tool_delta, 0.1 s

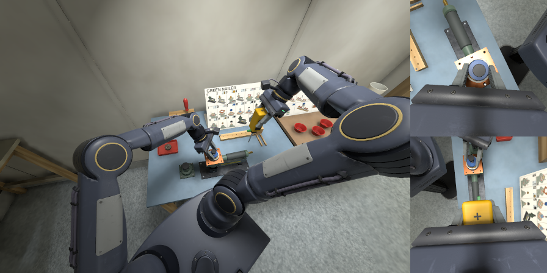R 218 424 402, -40 91 -9, -20 0 98, 42. L 41 599 346, 47 87 -16, -32 0 -95, 42. Base. Head -41 53. Camera 1589, 0 80 60, 100 0 0

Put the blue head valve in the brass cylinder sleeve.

R500500499500500500490 L498500501500500500516 B500500500
